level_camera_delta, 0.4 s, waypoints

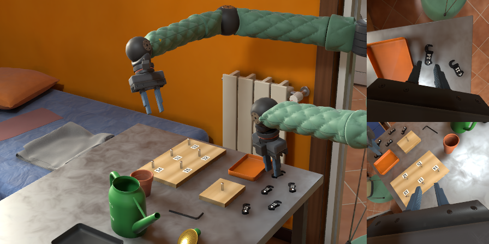R -114 787 1833, 24 82 -52, -91 0 -42, 32. L 254 931 1671, 15 98 9, 55 0 -84, 32. Camera 961, -1 41 91, 100 3 0

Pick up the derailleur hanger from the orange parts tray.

R500500500 L500519500500501501500
